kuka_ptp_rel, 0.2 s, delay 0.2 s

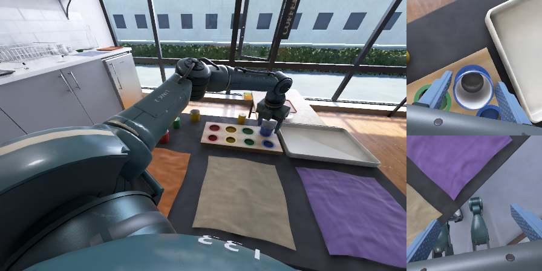R joints 113 49 -85 117 114 -102 72, 358 -178 979, 0 0 -100, 0 -100 0, 110. L joints 101 23 -112 58 101 -68 29, 655 189 833, 25 -1 -97, -8 -100 -1, 68. Torso joints 253. Base. Head 43 39. Camera 92 58 1192, 57 53 -63, 68 -73 0

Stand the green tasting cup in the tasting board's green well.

L: PTP_REL {A1 2.79, A2 4.24, A3 0.56, A4 4.58, A5 -0.28, A6 -2.02, A7 0.63}
